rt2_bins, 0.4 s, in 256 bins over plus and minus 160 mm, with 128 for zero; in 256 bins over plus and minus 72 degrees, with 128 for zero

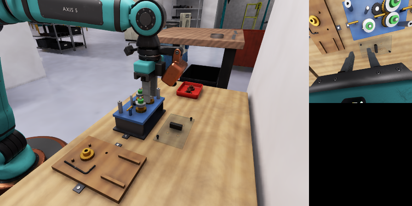R 783 131 173, 0 1 -100, 9 100 1, 39. Camera 952 -309 412, -29 82 -49, 94 33 0

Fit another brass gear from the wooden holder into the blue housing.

0 114 59 103 128 128 128 166
